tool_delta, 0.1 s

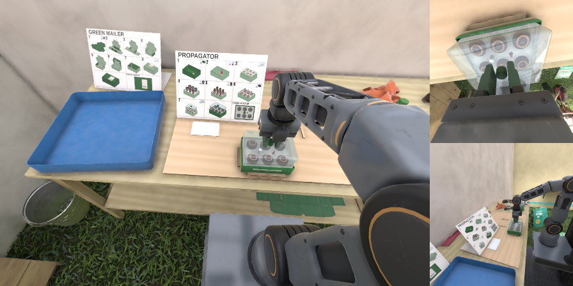R 170 440 329, 1 100 0, 100 -1 -6, 24. Base. Camera 553, 0 81 59, 100 0 0

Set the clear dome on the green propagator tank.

R500500500500500500506
